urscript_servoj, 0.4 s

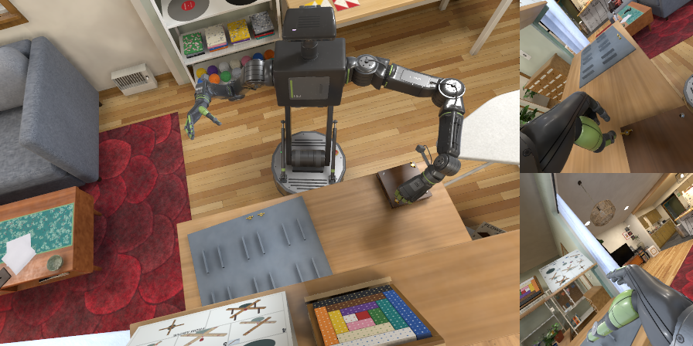R joints -24 27 72 142 86 -49 57, 316 -397 1211, 79 61 -8, 60 -73 32, 96, tips 15 -12 123, 21 106 124, 4 106 125, -13 107 122, -28 104 102. L joints 87 73 -89 84 118 -63 -55, 488 380 987, 1 1 -100, -51 86 0, 10, tips 15 -30 124, 16 -65 126, 7 -44 74, -10 -40 66, -21 -39 59. Torso joints 443. Base. Camera 940 12 2226, -39 -16 -91, -8 99 -14
servoj([-0.4191, 0.4654, 1.2601, 2.4858, 1.5030, -0.8511, 1.0020]) # right
rq_move(0) # right
set_thumb([0.015, -0.012, 0.123]) # right
set_index([0.021, 0.106, 0.124]) # right
set_middle([0.004, 0.106, 0.125]) # right
set_ring([-0.013, 0.107, 0.122]) # right
set_little([-0.028, 0.104, 0.102]) # right
servoj([1.5164, 1.2657, -1.5579, 1.4707, 2.0670, -1.1078, -0.9626]) # left
rq_move(230) # left
set_thumb([0.015, -0.030, 0.124]) # left
set_index([0.016, -0.065, 0.126]) # left
set_middle([0.007, -0.044, 0.074]) # left
set_ring([-0.010, -0.040, 0.066]) # left
set_little([-0.021, -0.039, 0.059]) # left
set_torso([0.443])
set_base([0.000, 0.000, 0.0000])

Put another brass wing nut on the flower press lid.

servoj([-0.4193, 0.4644, 1.2598, 2.4860, 1.5025, -0.8508, 1.0015]) # right
servoj([1.5625, 1.3687, -1.5912, 1.7498, 1.6317, -0.8941, -0.1194]) # left
rq_move(229) # left
set_thumb([0.015, -0.029, 0.125]) # left
set_index([0.015, -0.065, 0.126]) # left
